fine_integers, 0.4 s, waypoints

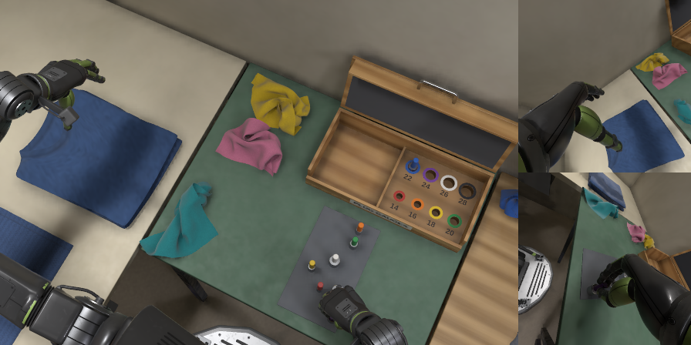R 310 -174 906, 1 0 -100, 42 91 0, 4, tips 15 37 123, 24 56 125, 6 56 125, -10 41 57, -21 41 52. L 420 449 1226, 0 0 -100, -100 -1 0, 96, tips 15 12 123, 21 -106 124, 4 -106 125, -13 -107 122, -28 -104 102. Base. Camera 84 -174 2371, 29 19 -94, 45 -89 -4
30975,-17422,90552,6697,30618,16,431,1526,3693,12345,2395,5613,12492,559,5634,12500,-985,4114,5691,-2147,4112,5161,42020,44938,122569,22298,-22095,14,9600,1504,1197,12309,2111,-10565,12424,396,-10619,12530,-1255,-10692,12154,-2815,-10437,10222,0,0,0

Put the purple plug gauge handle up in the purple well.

31026,-17471,91278,6697,30617,17,0,1618,5069,11862,2192,4956,12288,559,4984,12188,-1031,4261,5593,-2130,4165,5095,42007,44943,122572,22291,-22087,20,9600,1503,1196,12310,2111,-10564,12424,395,-10617,12531,-1256,-10692,12154,-2816,-10435,10223,1,1,0
